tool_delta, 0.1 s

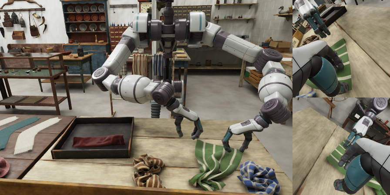R 197 525 843, 2 100 0, 99 -2 -15, 40, tips 21 28 153, 30 88 155, 6 88 154. L 426 580 800, -6 100 0, 99 6 -16, 41, tips 21 -27 153, 29 -89 154, 6 -88 155. Base. Camera 1402, -1 36 93, 100 2 0

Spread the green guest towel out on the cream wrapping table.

R502502502500500500499t500500500i500500500m500501500 L501501503498500500502t501503500i500499500m500501500 B500500500
